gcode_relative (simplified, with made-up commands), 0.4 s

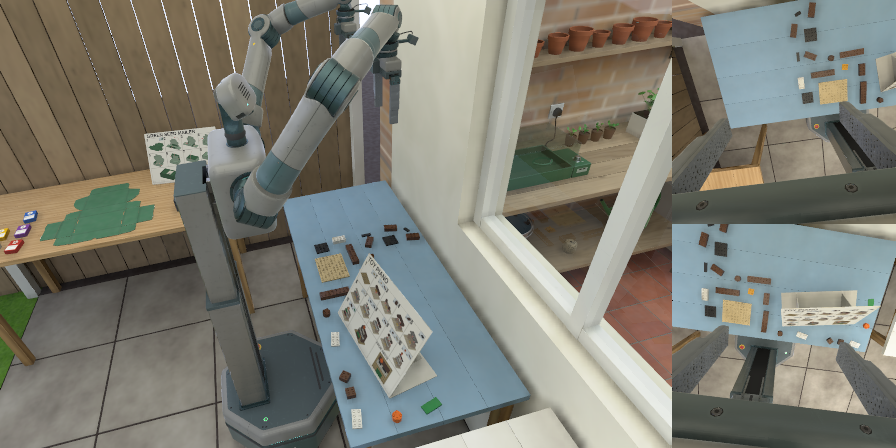R 515 -91 825, 0 0 -100, 0 -100 0, 128. L 534 415 816, 0 0 -100, 0 -100 0, 128. Base. Camera 95 -1285 1358, 15 78 -60, 97 -24 -7

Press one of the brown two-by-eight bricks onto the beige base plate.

T1 G91 G1 X0.2 Y-0.4 Z0.0
T2 G91 G1 X0.2 Y-0.4 Z0.1
M100 (base) 61.2 71.7 -6.6
